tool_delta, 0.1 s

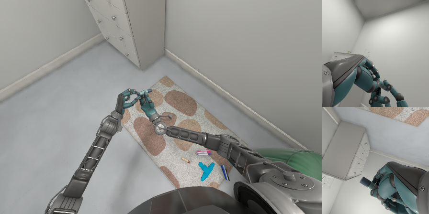R -94 549 299, -25 -68 69, -56 68 47, 14, tips 14 32 124, 22 61 124, 6 61 125, -10 44 56. L -131 532 276, 80 25 54, 26 66 -70, 8, tips 17 -36 124, 24 -57 125, 4 -60 125, -10 -43 56. Base. Head -15 69. Camera 1159, 0 93 36, 100 0 0

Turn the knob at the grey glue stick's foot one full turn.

R500500500500500500486t506532485i498483493m499484493r500500500 L499498500500500528492t501468484i496515493m501517491r500500500 B500500500
